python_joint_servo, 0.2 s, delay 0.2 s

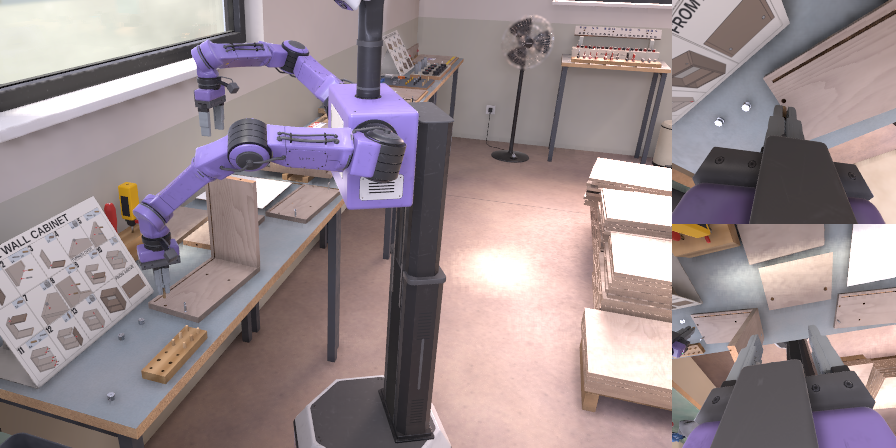R joints 132 62 64 109 -30 -116 110, 459 -279 1171, 0 0 -100, -47 -88 0, 67. L joints 103 4 29 63 -25 -58 -26, 595 123 871, 0 0 -100, -96 -29 0, 6. Torso joints 828. Base. Camera 371 1486 1663, -15 -90 -42, -99 16 1
right.servo_j([2.302, 1.074, 1.110, 1.897, -0.521, -2.030, 1.926])
right.gripper.move(0.067)
left.servo_j([1.790, 0.068, 0.514, 1.100, -0.436, -1.005, -0.448])
left.gripper.move(0.006)
torso.move(0.828)
base.move(0.000, 0.000, 0.000)

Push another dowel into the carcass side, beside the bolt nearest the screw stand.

right.servo_j([2.301, 1.075, 1.110, 1.896, -0.521, -2.030, 1.925])
left.servo_j([1.741, 0.055, 0.507, 1.056, -0.439, -0.991, -0.456])
left.gripper.move(0.000)
